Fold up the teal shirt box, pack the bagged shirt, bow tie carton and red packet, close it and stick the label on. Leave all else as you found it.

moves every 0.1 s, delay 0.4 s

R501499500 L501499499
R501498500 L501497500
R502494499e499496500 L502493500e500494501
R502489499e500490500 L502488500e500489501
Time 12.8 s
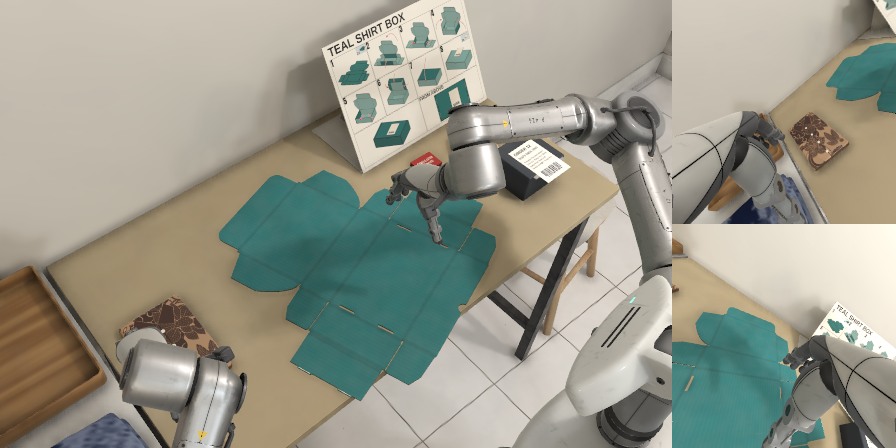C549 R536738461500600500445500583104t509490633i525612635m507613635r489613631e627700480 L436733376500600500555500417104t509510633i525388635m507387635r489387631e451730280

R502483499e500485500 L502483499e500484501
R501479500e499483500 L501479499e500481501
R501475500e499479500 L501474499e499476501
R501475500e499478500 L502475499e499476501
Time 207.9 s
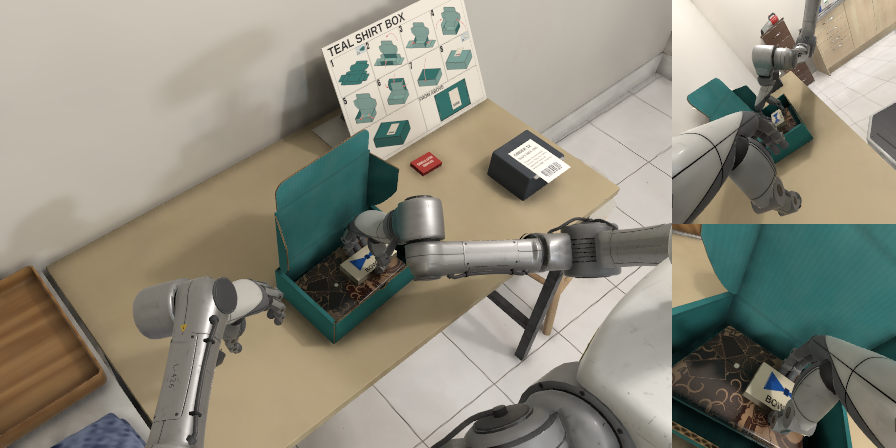C549 R516774464500600500432500573051t513516634i525583635m507583636r489583631e619747449 L467750407508599507430510430065t512490634i525408636m506408635r488407631e458698302

R509460492t499495500i500505500m500505500r500505500
R513452486t499493500i500509500m500509500r500509500e492492508
R513460487t499492500i500509500m500510500r500510500e493493507
R508479493t499496500
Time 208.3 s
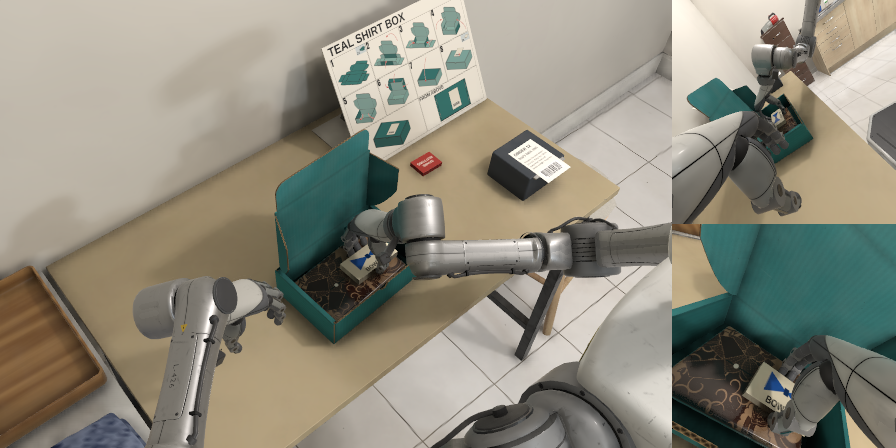C549 R516774464500600500432500573054t513514634i525584636m507584636r489584631e619747449 L467750407508599507430510430065t512490634i525408636m506408635r488407631e458698302

R503494498
hold
hold
R510497493i500501500r500501500
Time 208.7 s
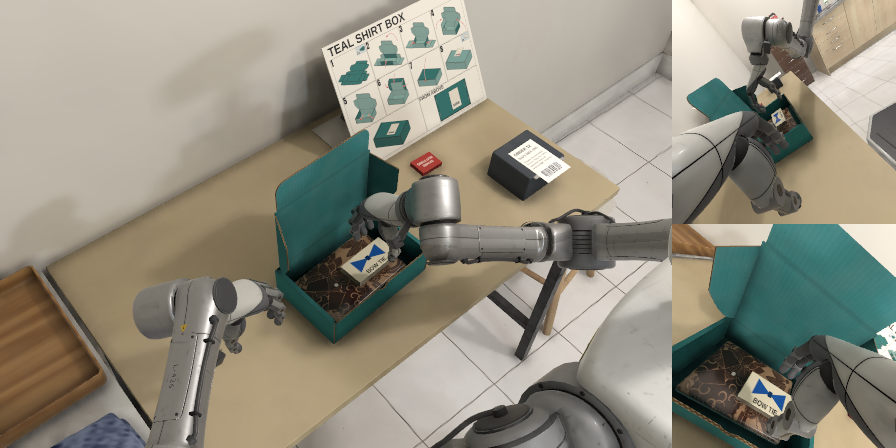C549 R519757460499600500432499573066t512509634i525591636m507591636r489591631e617745452 L467750407508599507430510430065t512490634i525408636m506408635r488407631e458698302

R520494489
R529493495
R535493505
R541493515500501500500
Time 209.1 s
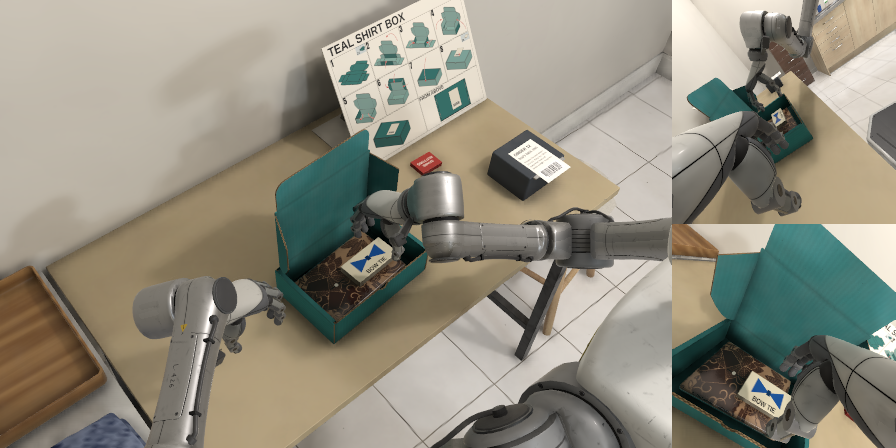C549 R520755459500600500432500573073t511506634i525595636m507596636r489596631e616744452 L467750407508599507430510430065t512490634i525408636m506408635r488407631e458698302

R546493522e540498511
R545494530e543494513
R541495536500501499500e541491512
R534496543500502499500e535489512
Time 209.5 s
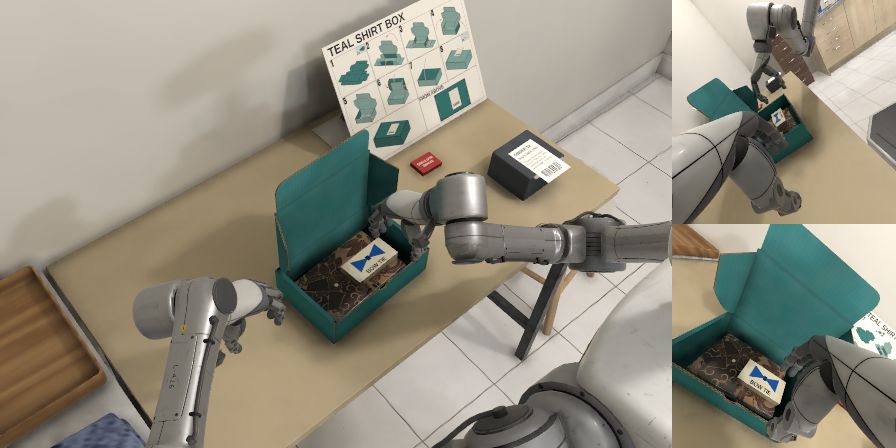C549 R531752458500600500432499573073t511506634i525595636m507596636r489596631e624747452 L467750407508599507430510430065t512490634i525408636m506408635r488407631e458698302

R527498547500502500500e530487512
R521500551500502500500
R517500552500502500500
R511500553500502500500
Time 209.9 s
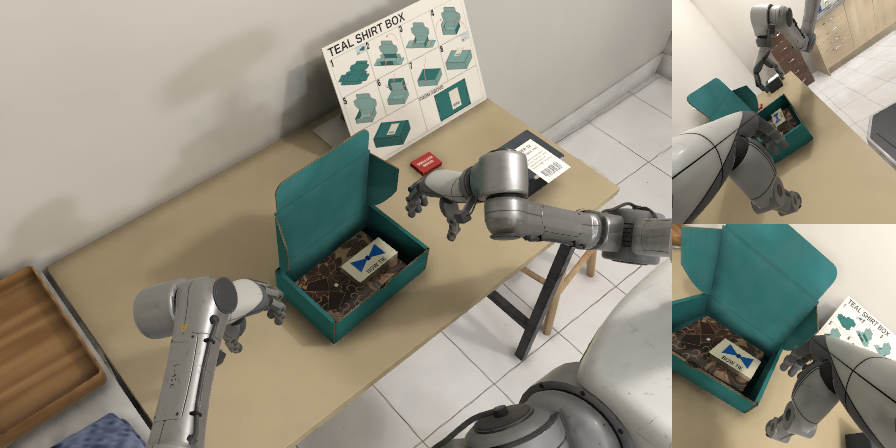C549 R549750470500600500433499574073t511506634i525595636m507596636r489596631e642745457 L467750407507599507430510430065t512490634i525408636m506408635r488407631e458698302

R503501554501502500500
R497503554501502501500
R493504554501502501500
R492505553501502500500
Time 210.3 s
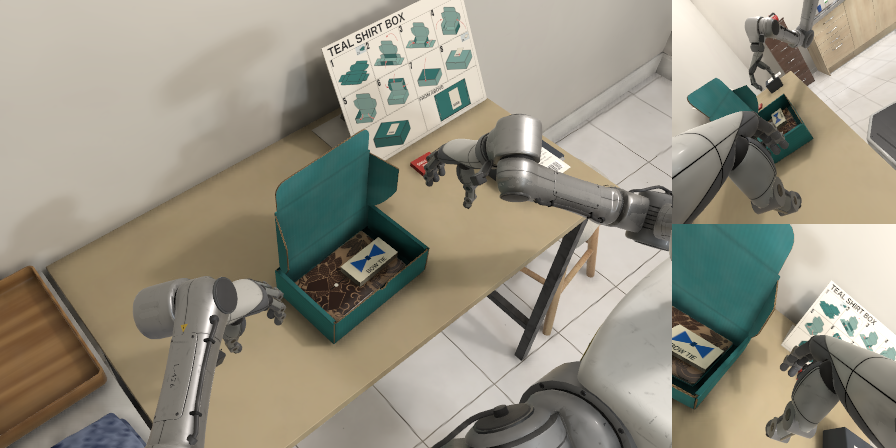C549 R558750491500600499435501576073t511506634i525595636m507596636r489597631e653740462 L467750407507599507430510430065t512490634i525408636m506408635r488407631e458698302

R491507552501502500500
R491514550501502501500
R493519544502502501500
R496514527
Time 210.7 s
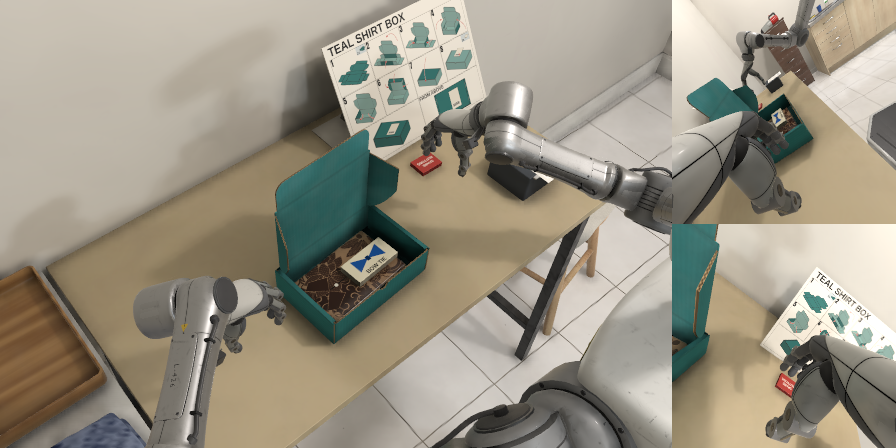C549 R558751512500600499436501577073t511506634i525595636m507596636r489597631e651734468 L467750407507599507430510430065t512490634i525408636m506408635r488407631e458698302

R498506509
hold
hold
hold
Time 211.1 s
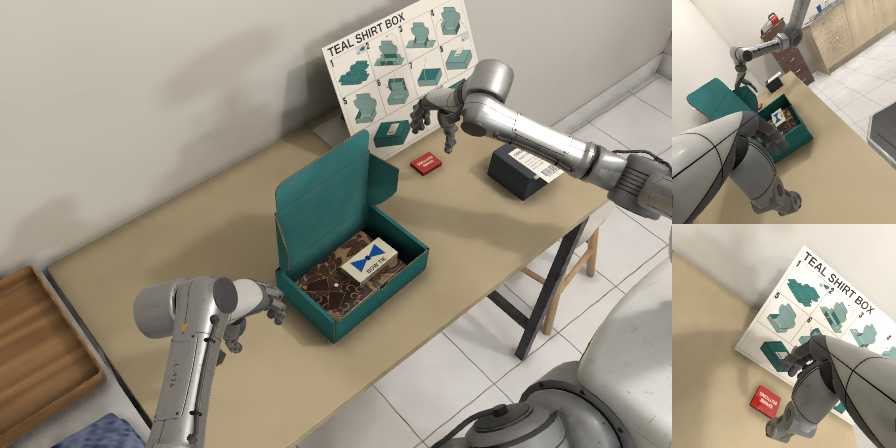C549 R553757536500600499439501579073t511506634i525596636m507596636r489597631e643729472 L467750407507599507430510430065t512490634i525408636m506408635r488407631e458698302

hold
hold
R500500499
hold
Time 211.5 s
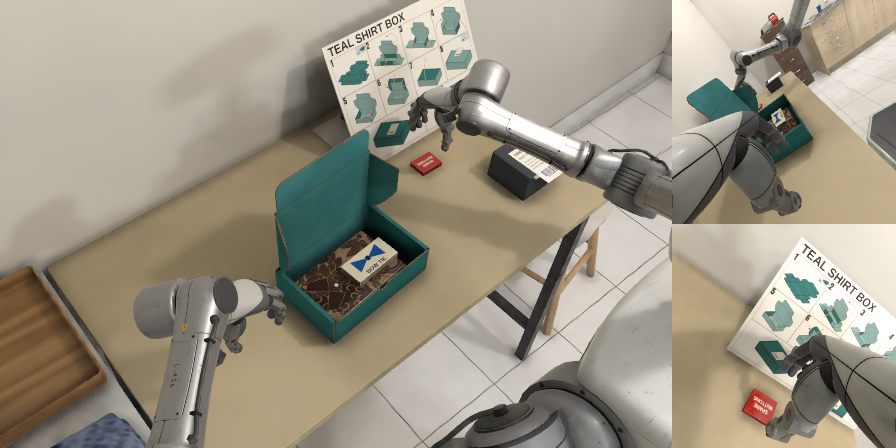C549 R553758538500600500439500579073t511506634i525596636m507596636r489597631e641729472 L467750407507599507430510430065t512490634i525408636m506408635r488407631e458698302

hold
hold
R500518499500501500500
R499537499500502500500
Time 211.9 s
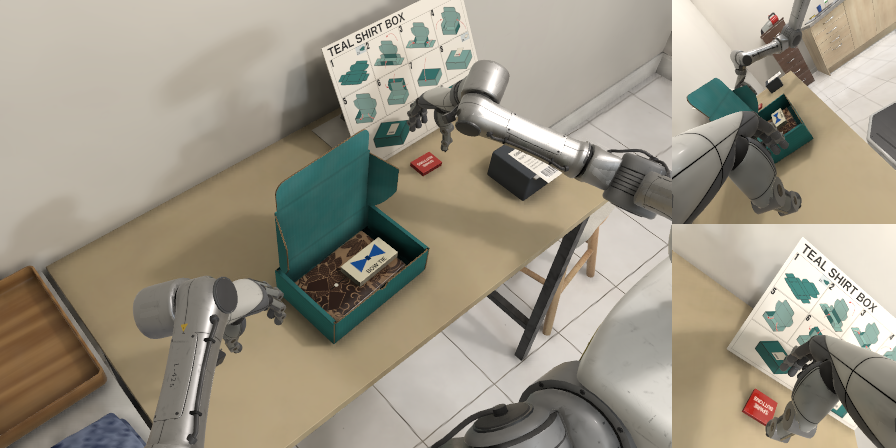C549 R552759538500600500439500579073t511506634i525596636m507596636r489597631e641729472 L467750407507599507430510430065t512490634i525408636m506408635r488407631e458698302

R499540499
R500530499
R501525499
R501523499
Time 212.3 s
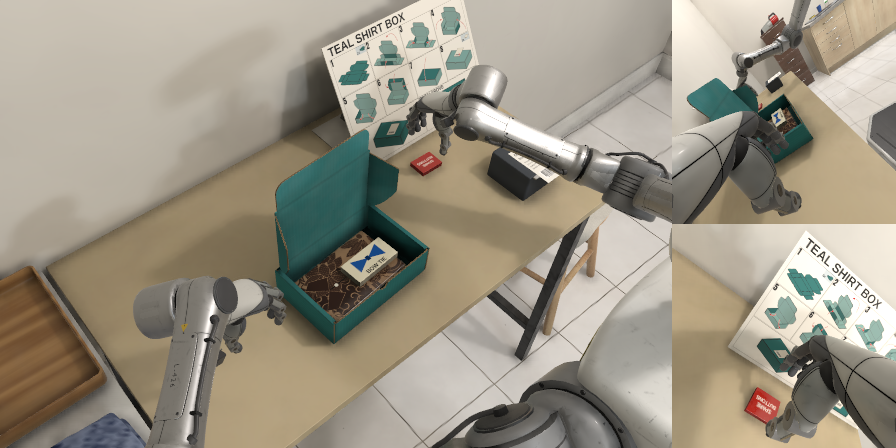C549 R552764538500600500440500580073t511506634i525596636m507596636r489597631e641730471 L467750407507599507430510430065t512490634i525408636m506408635r488407631e458698302

R501514499
R501505499
hold
hold
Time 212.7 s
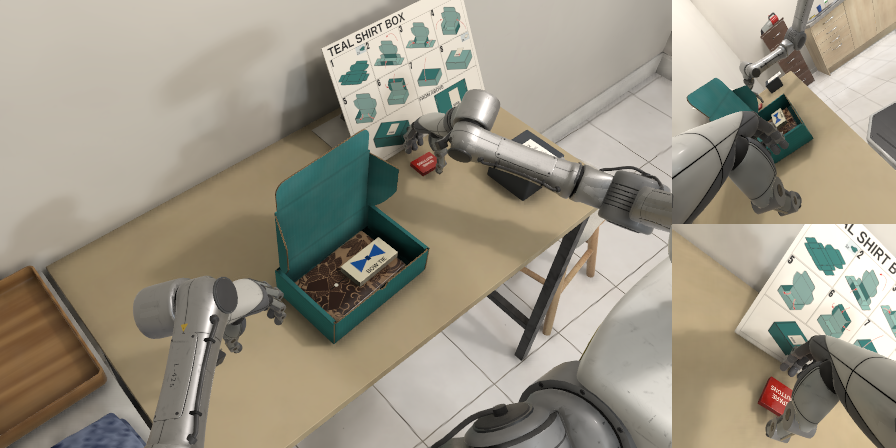C549 R552777538500600500440500580073t511506634i525596636m507596636r489597631e639735467 L467750407507599507430510430065t512490634i525408636m506408635r488407631e458698302

hold
hold
R502498500
hold
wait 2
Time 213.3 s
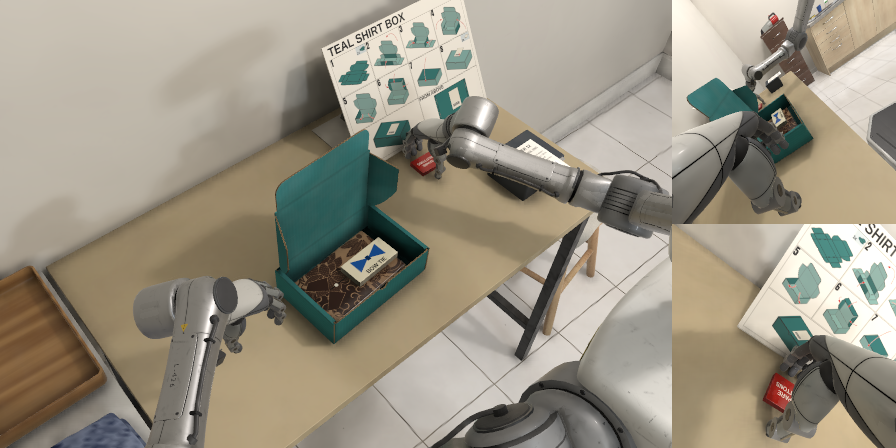C549 R552780538500600500440500580073t511506634i525596636m507596636r489597631e639736466 L467750407507599507430510430065t512490634i525408636m506408635r488407631e458698302

R501484499e501492507
R500472500
R497475502
R494487503
R496494503
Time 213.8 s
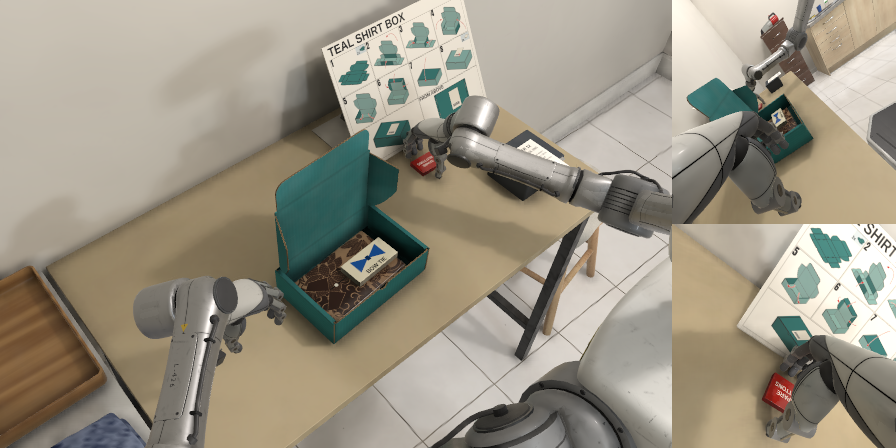C549 R552780538500600500440500580073t511506634i525596636m507596636r489597631e639736466 L467750407507599507430510430065t512490634i525408636m506408635r488407631e458698302

R499498501
hold
hold
R504499498
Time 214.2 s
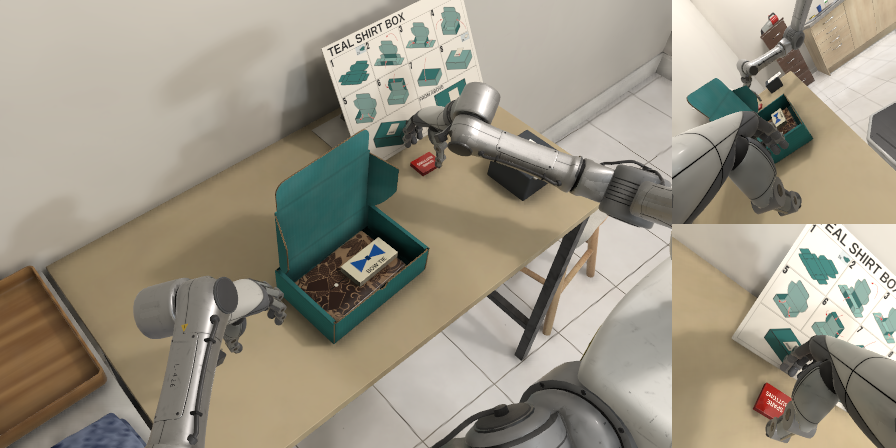C549 R551771539500600501440499580073t511506634i525596636m507596636r489597631e639732469 L467750407507599507430510430065t512490634i525408636m506408635r488407631e459698302

R506501497
R505507498500501500500
R503514499
R502519499
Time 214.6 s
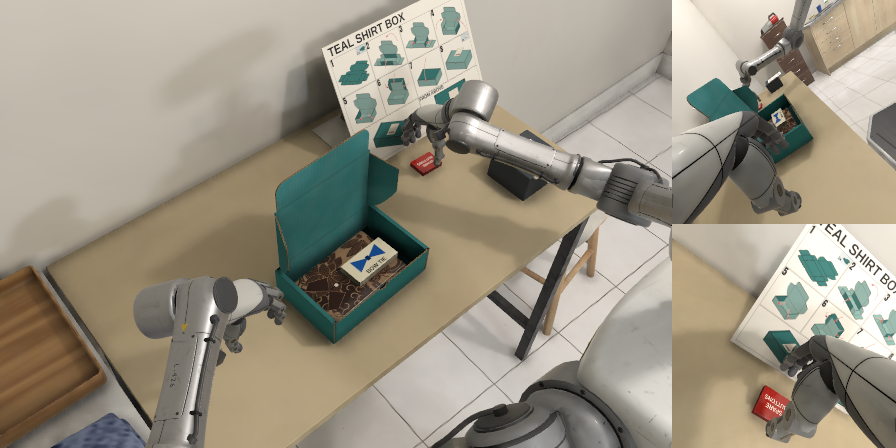C549 R550771539500600500440500580073t511506634i525596636m507596636r489597631e638732470 L467750407507599507430510430065t512490634i525408636m506408635r488407631e458698302

R501520499
R501512499
R501504499
hold
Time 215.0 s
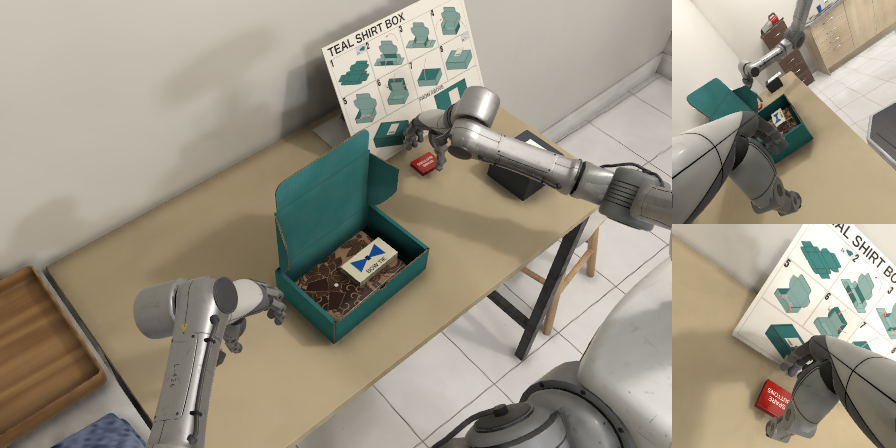C549 R552775539500600500441500581073t511506634i525596636m507596636r489597631e639733468 L467750407507599507430510430065t512490634i525408636m506408635r488407631e458698302

hold
Rt500503500i499499500m500497500r500496500
Rt501504500i499497500m500495500r500495500
Rr500495500
Rt501504500i500497500m500495500r500495500
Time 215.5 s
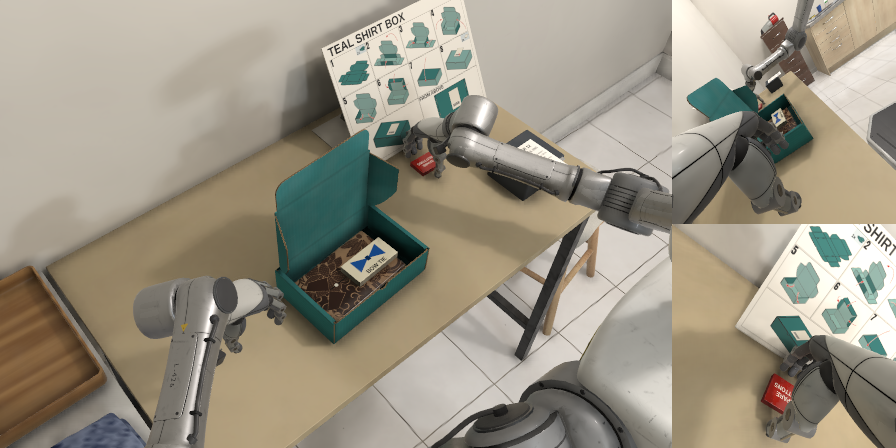C549 R552780539500600500441500581073t511506634i525596636m507596636r489597631e639735467 L467750407507599507430510430065t512490634i525408636m506408635r488407631e458698302

Rt501504500i500497500m500495500r500495500
Rt501504500i500497500m500495500r500495500
Rt501504500i500497500m500494500r500495500
Rt501504500i500496500m500494500r500495500
Rt501504500m500494500r500495500
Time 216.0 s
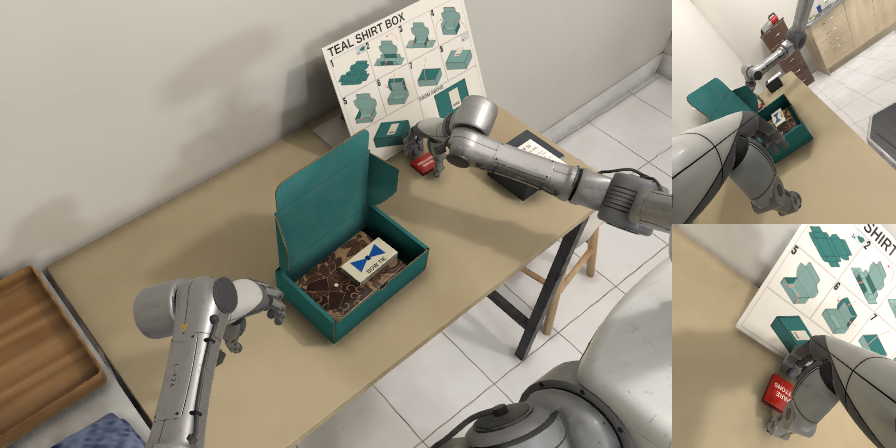C549 R552780539500600500441500581065t512510634i524593636m507591636r489591631e639735467 L467750407507599507430510430065t512490634i525408636m506408635r488407631e458698302

Rt501504500i500496500m500494500r500495500
Rt501504500i500495499m500494499r500495500
Rt501504500i500495499m500494499r500495500
Rt500499500i500495500m500499500r500495500
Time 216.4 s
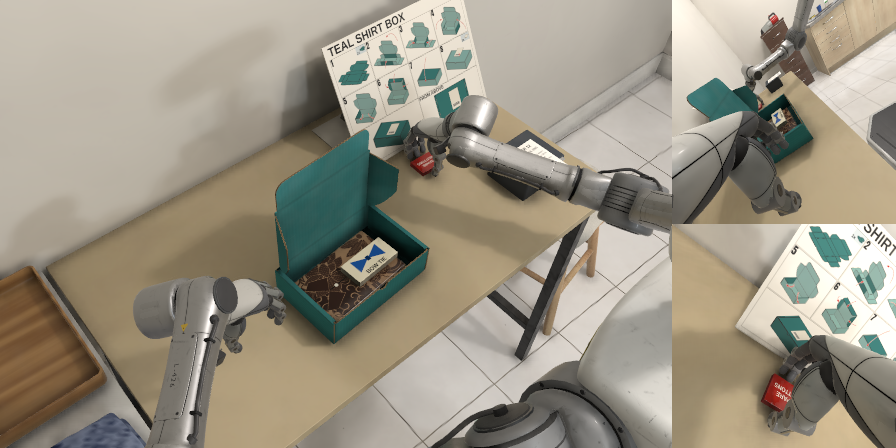C549 R552780539500600500441500581055t513515634i524589636m507583636r489585631e639735467 L467750407507599507430510430065t512490634i525408636m506408635r488407631e458698302

Ri500496500r500495500
Ri500496500r500495500
Ri500495500r500499500
Rr500501500
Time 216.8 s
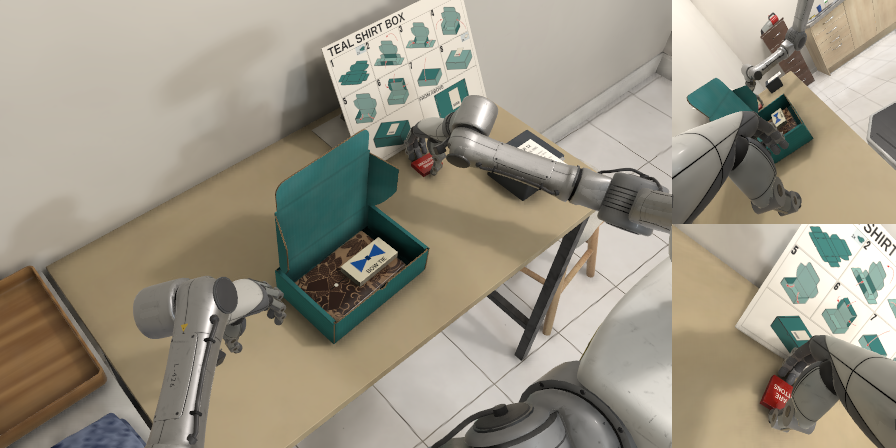C549 R552780539500600500441500581046t513518634i524583635m506577635r489578631e639735467 L467750407507599507430510430065t512490634i525408636m506408635r488407631e458698302

Ri500496500
Ri500495500
Rt500504500i500499500m500499500r500499500
Rt501509499i500498499m500497499
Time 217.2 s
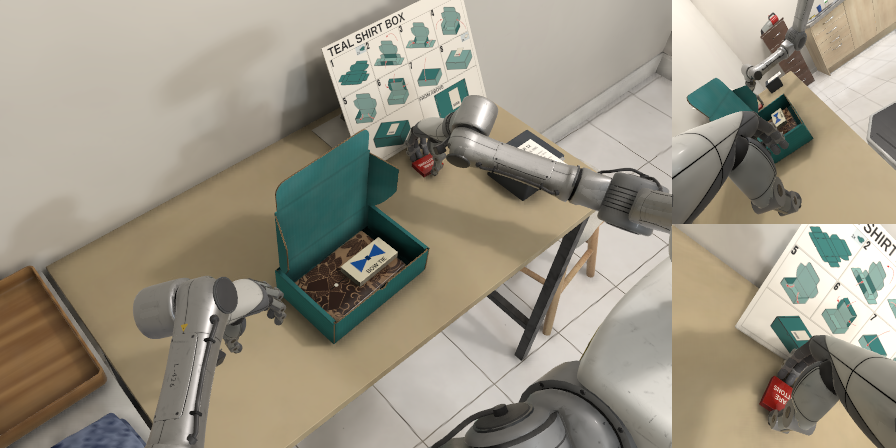C549 R552780539500600500441500581045t513516634i524578635m506577636r489574632e639735467 L467750407507599507430510430065t512490634i525408636m506408635r488407631e458698302

Rt501512499i500497499r500498500
Rt501510499
Rt501510499i500494499m500497499r500498499
Rt500509499r500497499
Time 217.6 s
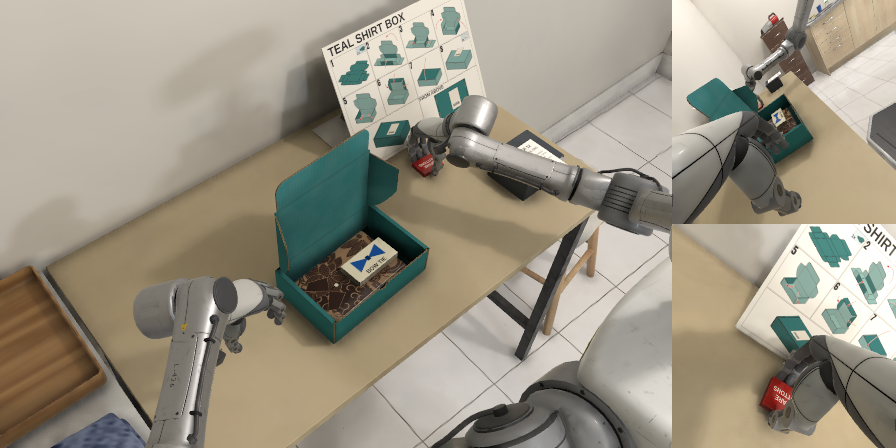C549 R552780539500600500441500581044t513516634i525575636m506577636r489576632e639735467 L467750407507599507430510430065t512490634i525408636m506408635r488407631e458698302

Rt500509499
Rt500509499r500498500
R501491499t500510499
R501478499t500510499
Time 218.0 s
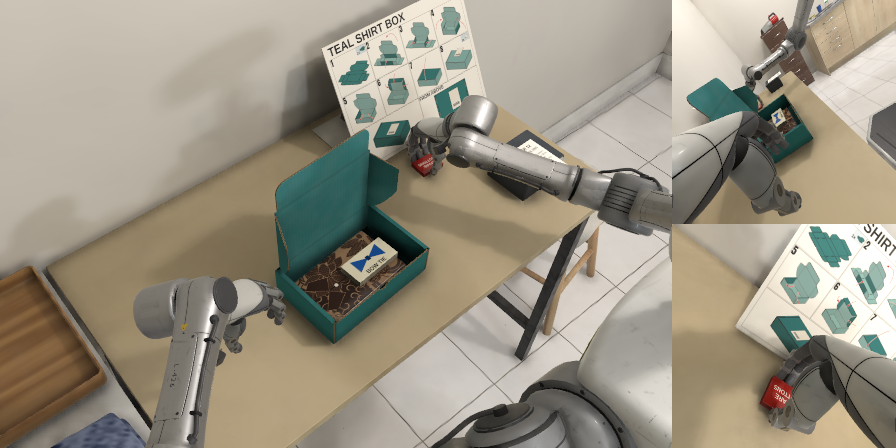C549 R552780539500600500441500581041t513519634i525575635m507576635r489575631e639735467 L467750407507599507430510430065t512490634i525408636m506408635r488407631e458698302

R501465499t500510499i499495499
R502455497t500510499
R504457491t500510499
R507467482499499500500t500510499
R511478470t500510499
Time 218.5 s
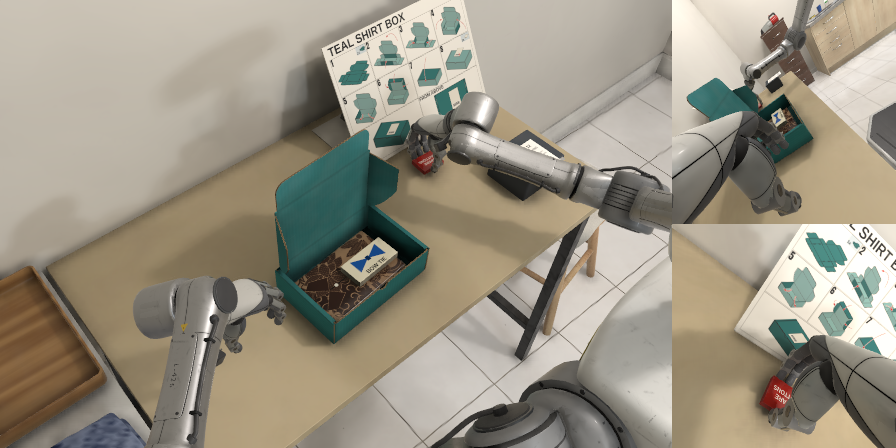C549 R552777539500600500441500581041t513519634i525575635m507576635r489575632e640734468 L467750407507599507430510430065t512490634i525408636m506408635r488407631e458698302

R515484459500498500500t500510499
R518488450t500510499e525510489
R519490447499498499500t500510498
R518491447t500510498
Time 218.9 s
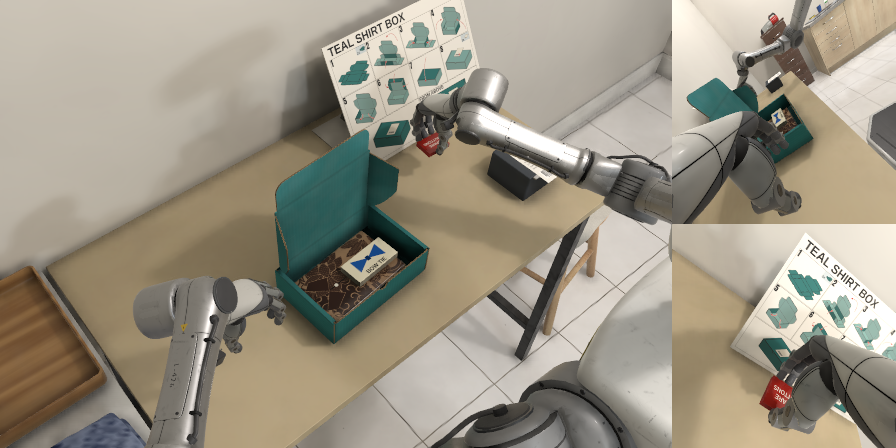C549 R553760535500600501441499581041t513519634i525575635m507576635r489575632e643731470 L467750407508599507430510430065t512490634i525408636m506408635r488407631e458698302

R517492447t500510498
R511493447499498500500t500510499
R501494446t500510499
R490496446499498500500t500510499
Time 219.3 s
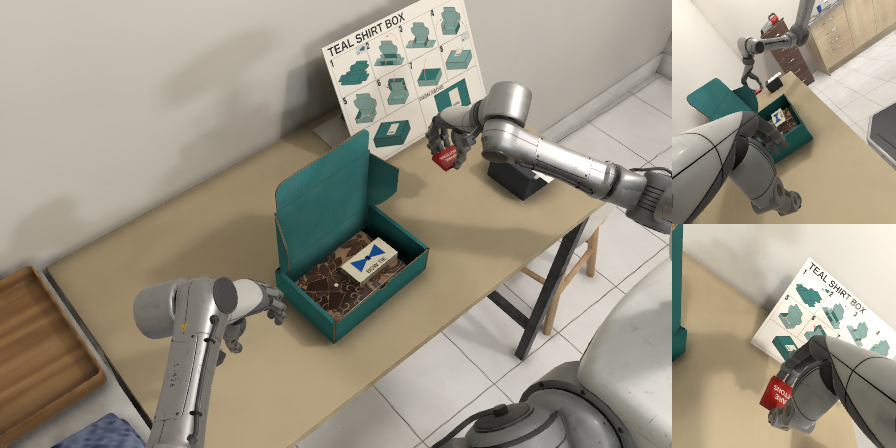C549 R560754516500600501439499579041t513519634i525575635m507576635r489575632e654735466 L467750407508599507430510430065t512490634i525408636m506408635r488407631e458698302

R480498448499498499500t500510499
R473500451t500510499
R469500452499498499500t500510499e462510494
R466501456499498500500t500510499e459507494
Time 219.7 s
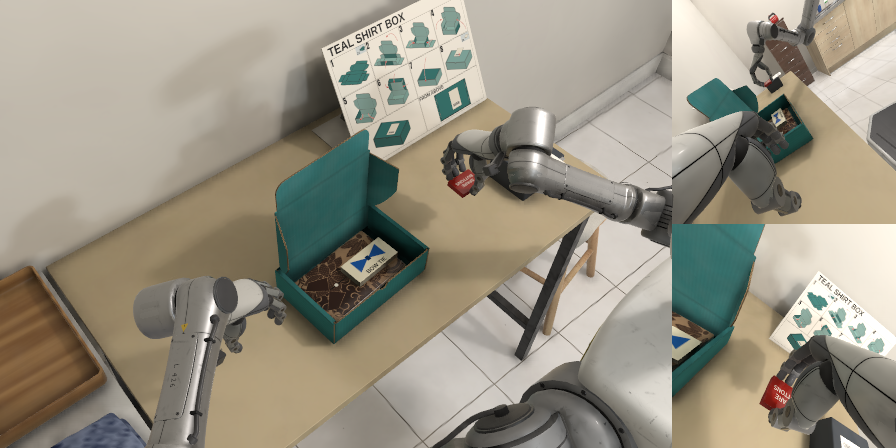C549 R564750494499600501437498578041t513519634i525575635m507576635r489575632e659740460 L467750407507599507430510430065t512490634i525408636m506408635r488407631e458698302

R461502463t500510499
R456503469499499500500t500510499
R453504474499498500500t500510498
R452505476t500510498
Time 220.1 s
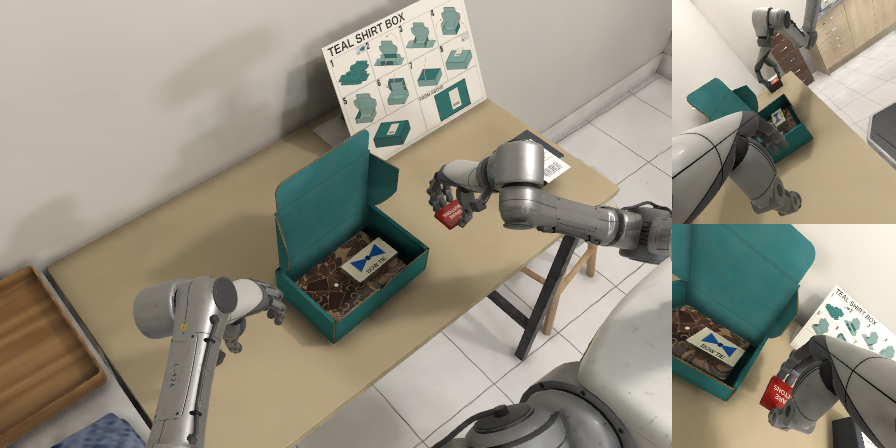C549 R554750473500600501436499577041t513519634i525575635m507576635r489575632e646746456 L467750407507599507430510430065t512490634i525408636m506408635r488407631e458698302

R451504477500498501500t500510498m500498500e456495492
R451504477t500510499e457492492
R452504478500498501500t500510499e459486497
R454506480t500509499m500497499e464478507
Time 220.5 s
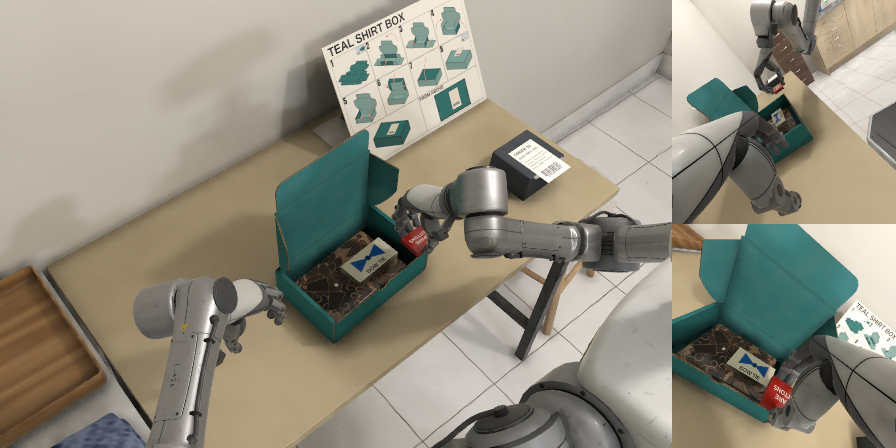C549 R536752459500600500434500575041t513519634i525575635m507576635r489575632e627747452 L467750407507599507430510430065t512490634i525408636m506408635r488407631e458698302

R458509485500499501500t500509499r500498499e468473514
R467513492t500510499e478476515
R480517502t500510499e490485511
R491514506t500510499r500499500
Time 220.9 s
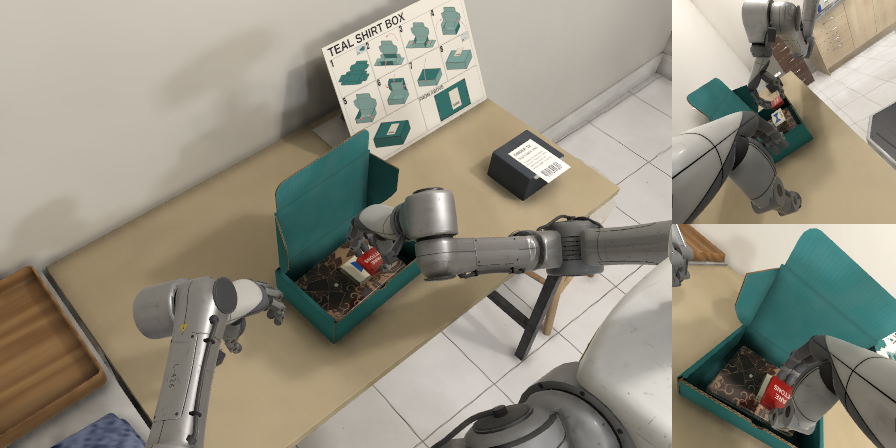C549 R514754449501600500433500574041t513519634i525575635m507576636r489575632e608744449 L467750407507599507430510430065t512490634i525408636m506408635r488407631e458698302

R498507505t499510498
Rt499510498
Rt499510498
Rt499510499
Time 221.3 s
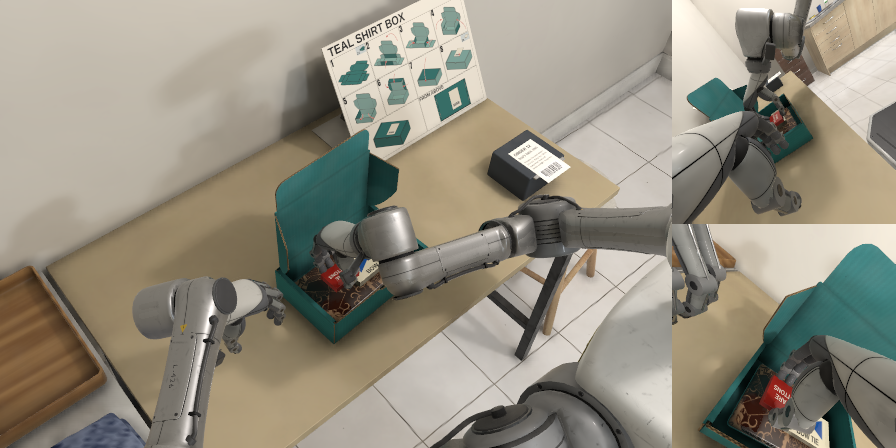C549 R500760445501600501432500573041t513519634i525575635m507576635r489574631e598735453 L467750407508599507430510430065t512490634i525408636m506408635r488407631e458698302

R501508501t499510499
R499523503t499510499
R499530503t499510499
R500526502t499510499
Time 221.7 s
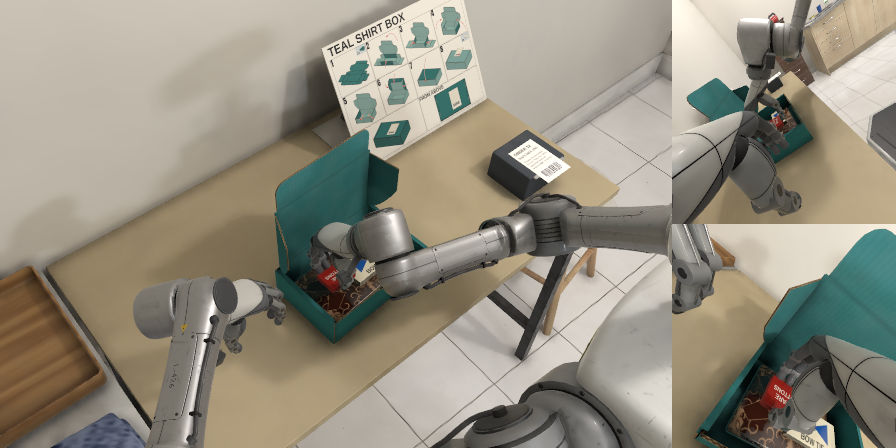C549 R499762446500600500432500573041t513519634i525575635m507576635r489574631e598735454 L467750407507599507430510430065t512490634i525408636m506408635r488407631e458698302

R501516500t499510499
R501507500t499510498
Rt499510498
Rt499510498
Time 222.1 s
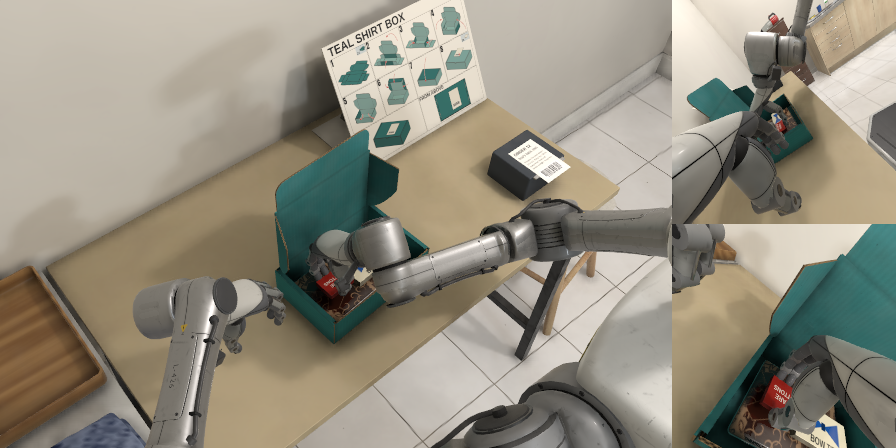C549 R498770447500600500432500573041t513519634i525575635m507576635r489574631e600737452 L467750407507599507430510430065t512490634i525408636m506408635r488407631e458698302

R502499500t499510499
Rt499505500i500497500m500499500
Rt500500501i500499500m500499500r500499500
R501498500t500499500i500501500m500501500r500501500
